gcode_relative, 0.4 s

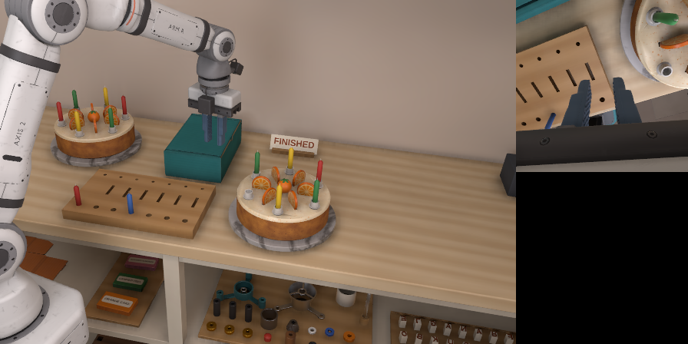R 561 -180 192, 0 0 -100, -6 -100 0, 24. Base. Camera -398 -674 752, 80 32 -52, 39 -92 4

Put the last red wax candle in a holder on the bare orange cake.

G91 G1 X-48.3 Y79.4 Z-12.2
